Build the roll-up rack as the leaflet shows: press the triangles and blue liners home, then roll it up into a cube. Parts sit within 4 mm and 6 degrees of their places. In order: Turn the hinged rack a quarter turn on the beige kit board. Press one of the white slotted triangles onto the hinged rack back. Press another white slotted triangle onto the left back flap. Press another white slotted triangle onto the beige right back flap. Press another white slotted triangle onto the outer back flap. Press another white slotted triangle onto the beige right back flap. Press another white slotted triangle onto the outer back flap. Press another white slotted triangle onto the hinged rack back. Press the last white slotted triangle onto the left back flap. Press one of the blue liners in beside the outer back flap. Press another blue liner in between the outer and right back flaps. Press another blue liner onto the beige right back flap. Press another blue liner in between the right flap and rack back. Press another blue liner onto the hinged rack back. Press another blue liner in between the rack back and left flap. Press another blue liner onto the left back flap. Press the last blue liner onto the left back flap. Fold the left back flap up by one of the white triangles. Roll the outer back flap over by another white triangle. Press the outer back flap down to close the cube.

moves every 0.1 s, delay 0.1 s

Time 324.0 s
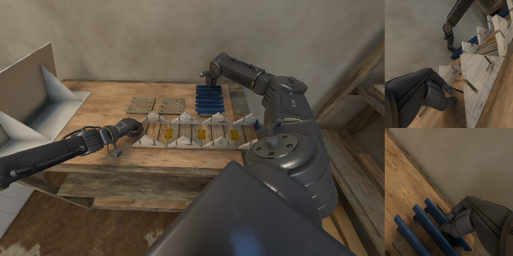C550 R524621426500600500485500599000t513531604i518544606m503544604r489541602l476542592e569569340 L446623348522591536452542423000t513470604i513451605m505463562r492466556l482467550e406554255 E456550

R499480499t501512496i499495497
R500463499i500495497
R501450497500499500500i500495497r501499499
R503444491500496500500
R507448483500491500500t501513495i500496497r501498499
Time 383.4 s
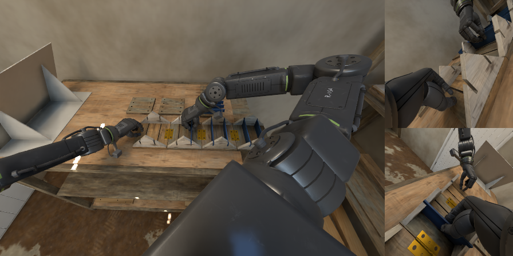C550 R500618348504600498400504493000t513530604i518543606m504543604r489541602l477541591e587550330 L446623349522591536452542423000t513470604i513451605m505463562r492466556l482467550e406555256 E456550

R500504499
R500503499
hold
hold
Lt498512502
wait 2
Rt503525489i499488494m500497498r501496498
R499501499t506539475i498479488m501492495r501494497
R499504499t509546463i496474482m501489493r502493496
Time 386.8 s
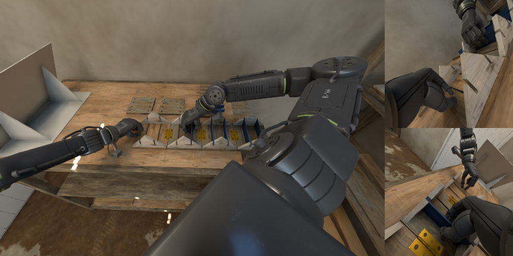C550 R500621348503600498400503493014t513525604i518552605m504552605r489552602l477554591e587551330 L446624349522591536452542423001t513471603i513451605m505463562r492466556l482467550e406555256 E456550

R500463499500501500500 Lt497513503
R500450501500502500500r500501500 Lt497512503
R503450507500508500500
R507459515500514500500
R510475521500520500500
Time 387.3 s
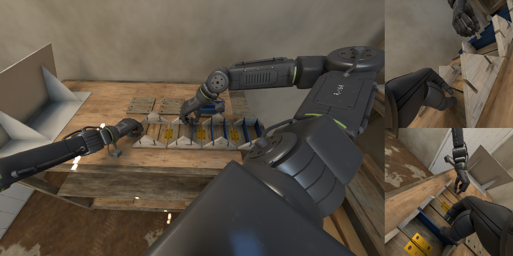C550 R500607349503600498400503496014t513526604i518552605m503552605r489553602l477555591e589544327 L446623349522591536452542423000t513470604i513451605m505463562r492466556l482467550e406555256 E456550

R512488524500523500500
R513496525501524500500
R513499525501524500500
R513500525501524500500
R513500525501524500500
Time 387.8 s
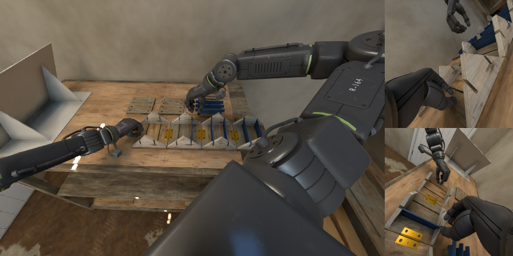C550 R505601359503600497404503528014t513526604i518552605m503552605r489553602l477555591e591536323 L446623349522591536452542423000t513470604i513451605m505463562r492466556l482467550e405555256 E456550

R513500526501524500500
R513500526501525500500
R512499526502525500500
R512499525502524500500
R513499525501524500500
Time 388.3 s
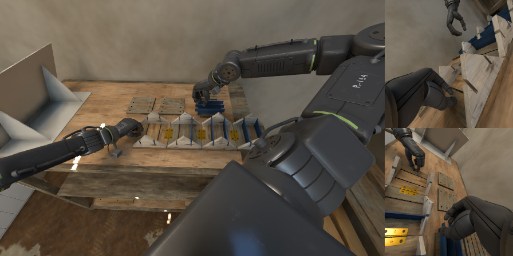C550 R511601370502600497420503560014t513526604i518552605m503552605r489553602l477555591e590533322 L446623349522591536452542423000t513470604i513451605m505463562r492466556l482467550e405555256 E456550

R513499525501524500500
R513499525501525500500
R513500525501525500500
R512500525501525500500
R512500525502524500500
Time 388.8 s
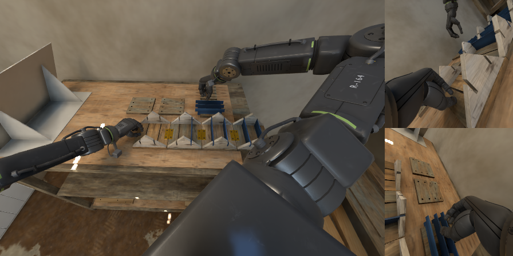C550 R516601381501600498446502584014t513526604i518552605m503552605r489553602l477555591e590534324 L446623349522591536452542423000t513470604i513451605m505463562r492466556l482467550e405555256 E456550

R512500525502524500500
R513503525501524500500
R511516521501521500500
R508531516501516499500
R504535509501510499500
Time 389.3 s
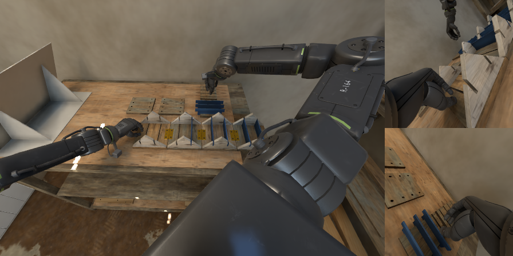C550 R522602391500600499477501597014t513526604i518552605m503552605r489553602l477555591e588541327 L446623349522591536452542423000t513470604i513451605m505463562r492466556l482467550e405555256 E456550

R502531504
R500519500
hold
Lt497513501
R500500499
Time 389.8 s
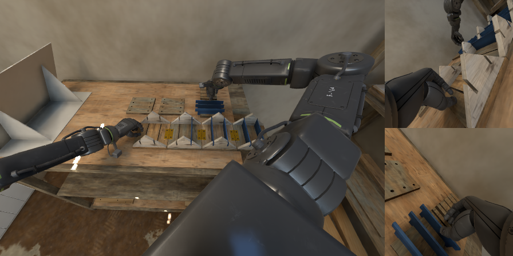C550 R523613394500600499486501599014t513526604i518552605m503552605r489553602l477555591e587549330 L446623348522591536452542423000t513470604i513451605m505463562r492466556l482467550e405554256 E456550

hold
Lt497512502
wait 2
R500507498500499500500
R500515498
R500520498500499501500 Lt497511503
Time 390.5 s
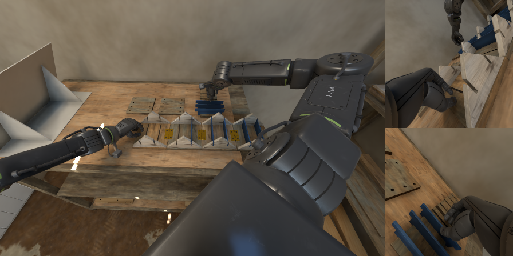C550 R523615394500600500485500599014t513526604i518552605m503552605r489553602l477555591e587549330 L446624349522591536452542423000t513470603i513451605m505463562r492466556l482467550e406555256 E456550

R499520499
R499514499
R499508499
R500502499
Rt500502500i500499500m500497500r500498500l500498500
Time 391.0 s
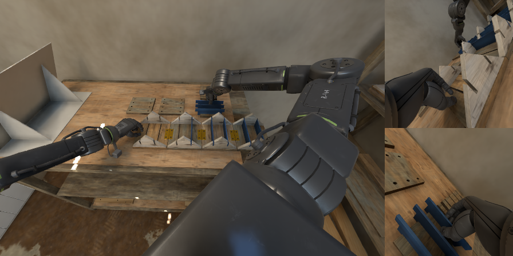C550 R523621394499600499485500599014t513526604i518552605m503552605r489553602l477555591e586552330 L446623348522591536452542423000t513470604i513451605m505463562r492466556l482467550e405555256 E456550

Rt500504500i500497500m500495500r500496500l500496500
Rt500504500m500495500l500496500
Rt500504500i500496500m500495500r500496500l500496500
Rt500504500i500496500m500495500r500496500l500496500 Lt497512502
Rt500504500i500496500m500494499r500496500l501496500
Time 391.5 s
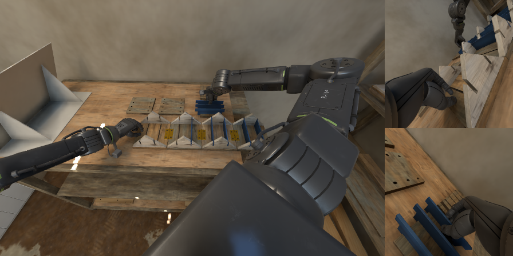C550 R523621394499600500485500599005t513530604i518549605m503546606r489549602l476550591e586552330 L446623349522591536452542423000t513470604i513451605m505463562r492466556l482467550e405555256 E456550

Rt500504500i500496500r500496500l501495500
Rt500502499i500500499m500499499r500494500l500494500
Rt500507497i500498499m500499499
Rt501511496i499496498m500498499
R500498499t501511496i499495498m500497498 Lt497513502
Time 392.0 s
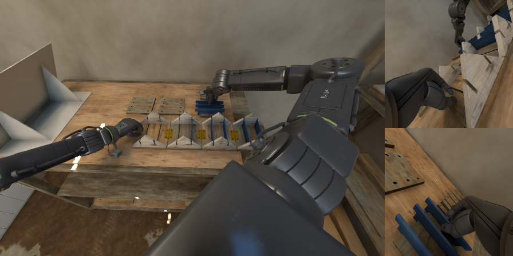C550 R523621394499600500485500599001t513532604i518547605m503544605r489542602l476543591e586552330 L446623349522591536452542423000t513470604i513451605m505463562r492466556l482467550e405555256 E456550

R500491499i499494498m501496498r501498499
R500480499i500494498
R500464499
R499450498
R496445495500496500500
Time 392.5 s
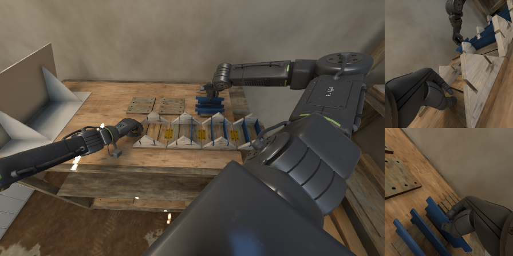C550 R523614394499600500485500599000t513533604i518547605m504544605r490541602l476542591e587549330 L446623348522591536452542423000t513470604i513451605m505463562r492466556l482467550e405554256 E456550

R492448490500491500500
R487464484499485500500
R484481479499480501500
R481493477499477501500
R481498476499476501500 Lt497513501
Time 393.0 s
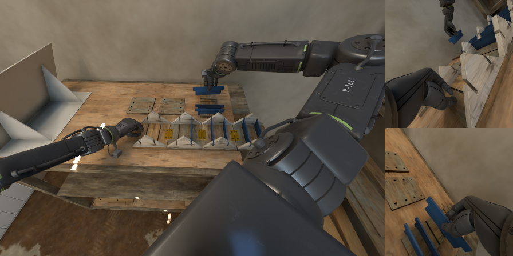C550 R519598389499600499468501595000t514533604i518547605m504544605r490541602l476542591e589539326 L446623349522591536452542423000t513470604i513451605m505463562r492466556l482467550e406555256 E456550

R481499475499476501500
R481499475499476501500
R480499475499476501500
R480499474499476501500
R480500474499476501500
